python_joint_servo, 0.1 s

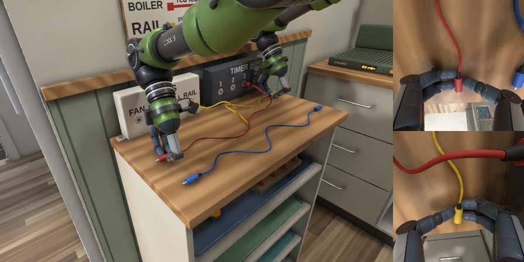R joints 2 30 32 -1 -102 2, 510 -244 -1, -1 -4 -100, 100 -6 -1, 9, tips 0 -14 128, 12 13 130, -12 12 131. L joints 0 14 58 -9 -111 -9, 447 243 0, 0 4 -100, -99 17 1, 9, tips 0 14 128, 12 -12 130, -12 -12 131. Torso joints 842. Base. Camera 45 464 332, 69 -53 -50, -63 -78 -4
right.servo_j([0.037, 0.522, 0.554, -0.019, -1.780, 0.037])
right.gripper.move(0.009)
right.move_thumb(0.000, -0.014, 0.128)
right.move_index(0.012, 0.013, 0.130)
right.move_middle(-0.012, 0.012, 0.131)
left.servo_j([0.003, 0.238, 1.004, -0.152, -1.931, -0.162])
left.gripper.move(0.009)
left.move_thumb(0.000, 0.014, 0.128)
left.move_index(0.012, -0.012, 0.130)
left.move_middle(-0.012, -0.012, 0.131)
torso.move(0.842)
base.move(0.000, 0.000, 0.000)

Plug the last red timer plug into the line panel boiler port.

right.servo_j([0.036, 0.533, 0.519, -0.021, -1.752, 0.039])
right.gripper.move(0.000)
right.move_thumb(0.000, -0.006, 0.124)
right.move_index(0.012, 0.006, 0.127)
right.move_middle(-0.012, 0.005, 0.127)
left.servo_j([0.002, 0.242, 0.990, -0.151, -1.915, -0.158])
left.gripper.move(0.007)
left.move_thumb(0.000, 0.013, 0.128)
left.move_index(0.012, -0.008, 0.129)
left.move_middle(-0.012, -0.011, 0.131)
torso.move(0.841)
